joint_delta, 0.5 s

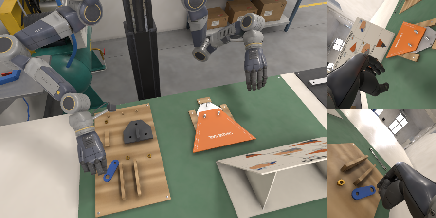R joints 59 79 -108 94 26 -31 57, 602 -236 45, 35 -2 -94, 91 26 33, 0, tips 21 44 80, 17 48 125, 6 43 75, -10 40 67, -23 38 60. L joints 89 19 -43 121 54 -91 -54, 402 374 98, 34 16 -93, -85 48 -23, 30, tips 15 -24 125, 21 -69 126, 4 -69 125, -12 -70 122, -27 -72 109. Torso joints 626. Base. Camera 909 -79 699, -61 11 -78, 22 98 -3

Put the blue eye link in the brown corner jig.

R498490499495488500504500t500500500i500500500m500500500r500500500l500500500 L498513499494507488478499t500500500i500500500m500500500r500500500l500500500 B500500500
